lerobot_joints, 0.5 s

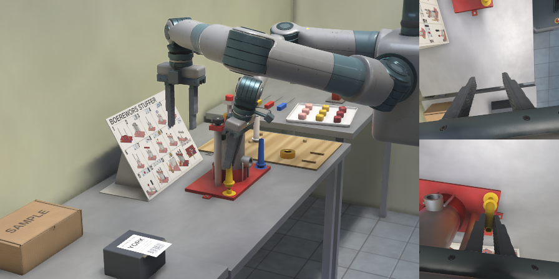R joints 93 0 -107 97 -105 75 -78, 568 112 110, 26 -1 -97, 3 100 0, 16. L joints 121 53 -115 99 -73 87 -51, 598 370 313, 0 0 -100, -100 3 0, 57. Torso joints 700. Camera -261 1982 884, 41 -85 -32, -90 -43 0
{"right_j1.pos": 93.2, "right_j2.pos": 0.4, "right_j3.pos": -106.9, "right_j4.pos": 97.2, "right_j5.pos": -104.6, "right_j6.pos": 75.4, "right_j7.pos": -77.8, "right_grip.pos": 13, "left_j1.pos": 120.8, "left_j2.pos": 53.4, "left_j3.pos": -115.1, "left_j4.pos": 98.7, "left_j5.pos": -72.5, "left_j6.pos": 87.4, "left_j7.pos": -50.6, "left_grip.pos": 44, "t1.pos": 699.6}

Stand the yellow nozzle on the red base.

{"right_j1.pos": 91.9, "right_j2.pos": 0.2, "right_j3.pos": -107.9, "right_j4.pos": 96.7, "right_j5.pos": -105.8, "right_j6.pos": 74.6, "right_j7.pos": -78.0, "right_grip.pos": 0, "left_j1.pos": 120.8, "left_j2.pos": 53.4, "left_j3.pos": -115.1, "left_j4.pos": 98.7, "left_j5.pos": -72.5, "left_j6.pos": 87.4, "left_j7.pos": -50.6, "left_grip.pos": 44, "t1.pos": 699.6}
